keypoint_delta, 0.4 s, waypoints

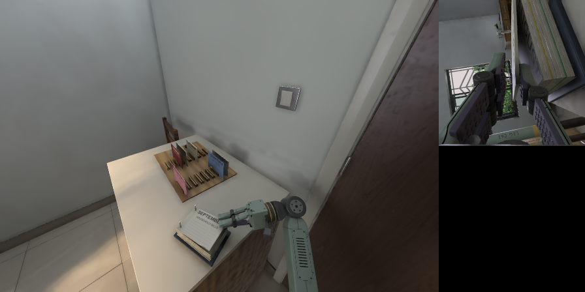R 16 480 303, -98 15 -14, 16 98 -9, 14. Base. Camera 552, 0 50 86, 100 0 0

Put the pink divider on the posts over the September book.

R547478507500511502503511505
